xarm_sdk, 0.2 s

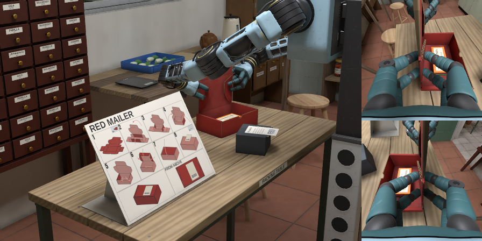R 487 -170 153, 22 83 -50, 97 -24 4, 3, tips 18 -11 128, 19 9 128, -19 9 128, -19 -8 127. L 522 -18 152, -18 -85 -50, -97 23 -4, 3, tips 18 10 128, 19 -9 128, -19 -9 128, -19 7 127. Base. Camera -545 1693 739, 54 -78 -33, -83 -56 -1
right.set_servo_cartesian([486.7, -170.3, 152.8, 175.6, -59.7, 80.1])
right.set_gripper_position(26)
right.move_thumb(18.3, -10.8, 128.2)
right.move_index(18.6, 8.8, 127.7)
right.move_middle(-18.6, 8.8, 127.6)
right.move_ring(-18.6, -7.8, 126.9)
left.set_servo_cartesian([521.9, -18.2, 152.1, -175.2, -59.6, -107.3])
left.set_gripper_position(23)
left.move_thumb(18.1, 9.9, 128.3)
left.move_index(18.6, -9.3, 128.0)
left.move_middle(-18.6, -8.9, 128.1)
left.move_ring(-18.6, 7.3, 127.1)
base.move(0.0, 0.0, 0.0)

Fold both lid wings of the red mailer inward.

right.set_servo_cartesian([484.9, -168.4, 153.0, 175.6, -59.9, 80.2])
right.set_gripper_position(50)
right.move_thumb(18.3, -12.8, 128.2)
right.move_index(18.6, 10.9, 127.7)
right.move_middle(-18.6, 10.8, 127.6)
right.move_ring(-18.6, -9.8, 126.9)
left.set_servo_cartesian([519.9, -19.9, 152.2, -175.1, -59.8, -107.5])
left.set_gripper_position(57)
left.move_thumb(18.1, 12.9, 128.3)
left.move_index(18.6, -12.3, 128.0)
left.move_middle(-18.6, -11.9, 128.0)
left.move_ring(-18.6, 10.3, 127.1)
